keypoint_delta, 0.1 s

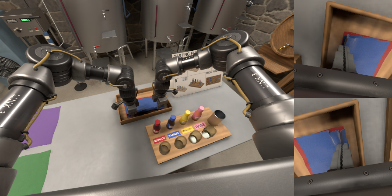R 77 582 409, 0 100 0, 31 0 -95, 2. L -92 583 356, 0 100 0, -31 0 95, 2. Base. Camera 618, 0 77 63, 100 0 0

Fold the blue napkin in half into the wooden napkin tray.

R501499499502501495499501504 L500500498502499496499499505
